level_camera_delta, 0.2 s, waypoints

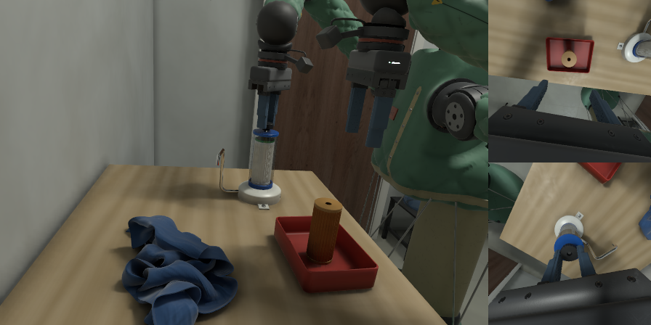R 63 153 745, -1 100 -1, -54 -1 -84, 29. L 195 108 509, 0 100 0, -3 0 100, 81. Base. Camera 339, 3 32 95, 100 -8 0

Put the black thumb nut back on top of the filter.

R502501500501581499473 L500500500500499500500 B500500500
